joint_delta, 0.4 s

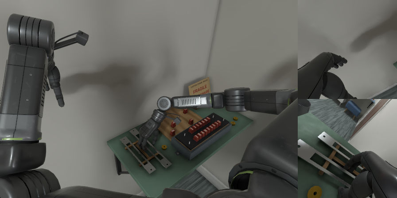R joints 59 19 -77 59 99 -55 -66, 508 -28 18, 0 2 -100, 0 100 2, 42, tips 15 19 124, 23 75 125, 6 75 125, -10 40 66, -21 39 59. L joints 75 39 -33 91 51 -104 27, 556 288 413, 0 0 -100, -100 0 0, 96, tips 15 12 123, 21 -106 124, 4 -106 125, -13 -107 122, -28 -104 102. Torso joints 351. Base. Camera 18 349 704, 66 -51 -56, -61 -79 0

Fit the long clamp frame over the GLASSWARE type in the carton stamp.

R500500500500500500500477t500508499i500495500m500495500r500500499l501500499 B500500500
